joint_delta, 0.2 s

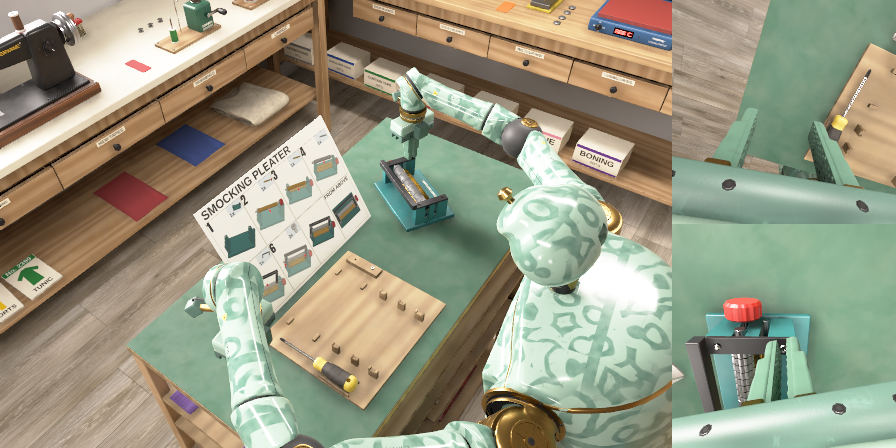R joints 96 55 -72 57 -145 125 161, 577 -512 90, -1 -1 -100, -41 -91 1, 8. L joints 124 45 -99 90 146 -119 85, 542 259 184, 0 0 -100, 0 -100 0, 52. Torso joints 248. Base. Camera 107 659 1097, 37 -60 -71, -87 -49 -4

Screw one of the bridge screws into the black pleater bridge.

R522507459503543474221515 B500500500
